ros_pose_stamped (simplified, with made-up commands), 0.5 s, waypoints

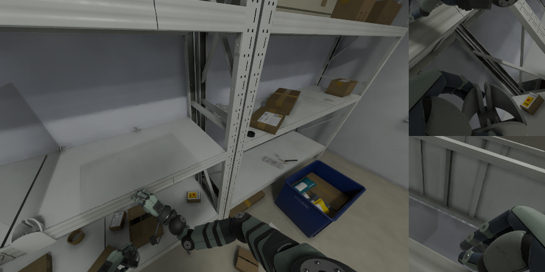R 514 112 1035, 72 70 -1, 0 1 100, 0, tips 13 31 104, 20 42 105, 4 43 105, -11 42 103. L 388 182 848, 25 -36 -90, -76 51 -41, 44, tips 12 -11 104, 20 -69 106, 6 -66 105, -9 -36 47. Base. Head -22 36. Camera 136 -31 1551, 75 -30 -58, -37 -93 0
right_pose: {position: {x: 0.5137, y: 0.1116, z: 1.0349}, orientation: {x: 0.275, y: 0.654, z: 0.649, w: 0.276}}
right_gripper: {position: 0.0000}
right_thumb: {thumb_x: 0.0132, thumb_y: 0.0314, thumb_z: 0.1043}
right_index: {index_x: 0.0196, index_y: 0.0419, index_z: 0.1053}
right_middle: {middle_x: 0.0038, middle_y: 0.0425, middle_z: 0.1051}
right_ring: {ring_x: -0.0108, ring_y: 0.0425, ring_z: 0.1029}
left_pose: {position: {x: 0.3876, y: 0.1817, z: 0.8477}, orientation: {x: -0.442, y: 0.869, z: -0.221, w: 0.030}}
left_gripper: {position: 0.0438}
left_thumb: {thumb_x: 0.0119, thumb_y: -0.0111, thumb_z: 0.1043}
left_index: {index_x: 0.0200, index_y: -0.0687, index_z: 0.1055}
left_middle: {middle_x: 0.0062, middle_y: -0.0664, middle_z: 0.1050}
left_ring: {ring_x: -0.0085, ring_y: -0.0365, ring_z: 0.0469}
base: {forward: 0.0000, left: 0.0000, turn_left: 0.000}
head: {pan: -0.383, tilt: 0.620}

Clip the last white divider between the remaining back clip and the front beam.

right_pose: {position: {x: 0.5041, y: 0.0818, z: 1.0924}, orientation: {x: 0.343, y: 0.684, z: 0.591, w: 0.256}}
right_thumb: {thumb_x: 0.0171, thumb_y: 0.0644, thumb_z: 0.0855}
right_index: {index_x: 0.0154, index_y: 0.0224, index_z: 0.0946}
right_middle: {middle_x: 0.0043, middle_y: 0.0329, middle_z: 0.0997}
right_ring: {ring_x: -0.0095, ring_y: 0.0365, ring_z: 0.0996}
left_pose: {position: {x: 0.3874, y: 0.1815, z: 0.8480}, orientation: {x: -0.442, y: 0.869, z: -0.220, w: 0.031}}
left_gripper: {position: 0.0288}
left_thumb: {thumb_x: 0.0159, thumb_y: -0.0471, thumb_z: 0.0933}
left_index: {index_x: 0.0181, index_y: -0.0512, index_z: 0.1026}
left_middle: {middle_x: 0.0056, middle_y: -0.0491, middle_z: 0.1000}
left_ring: {ring_x: -0.0085, ring_y: -0.0366, ring_z: 0.0469}
base: {forward: 0.0000, left: -0.0001, turn_left: 0.000}
head: {pan: -0.381, tilt: 0.620}
